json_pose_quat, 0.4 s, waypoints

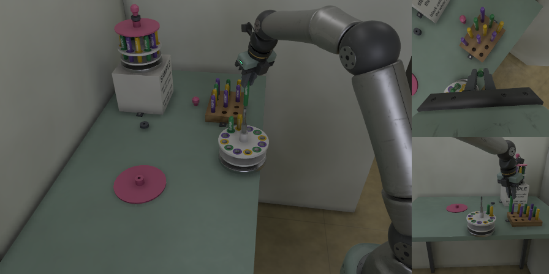R 414 -522 188, 23 -26 -94, -76 -65 0, 15. Base. Camera 378 486 767, 13 -77 -62, -99 -15 -2
{"arm": {"position": [0.414, -0.522, 0.188], "rotation": [0.074, 0.893, -0.415, 0.161], "gripper": 0.015}, "base": [0.000, 0.000, 0.000]}

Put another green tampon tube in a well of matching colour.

{"arm": {"position": [0.369, -0.413, 0.175], "rotation": [0.072, 0.893, -0.415, 0.157], "gripper": 0.014}}
